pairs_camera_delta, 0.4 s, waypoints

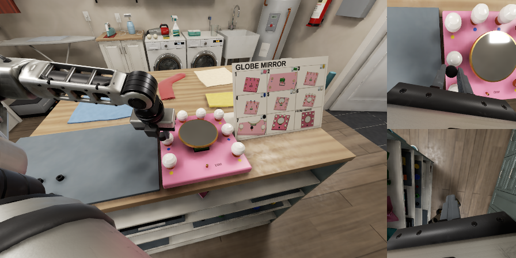R 462 293 182, 15 66 74, 53 58 -62, 0. L -105 18 482, 1 46 89, 100 4 -3, 27. Base. Head 28 43. Camera 1351, 0 -73 -68

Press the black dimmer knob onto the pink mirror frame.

R: position x=+0 y=+0 z=+0 rotation rx=+0.0 ry=+0.0 rz=+0.0 | L: position x=+129 y=+49 z=-40 rotation rx=+0.4 ry=+10.9 rz=+9.6 grip=-10 | base forward=+0 left=+0 turn_left=+0.0
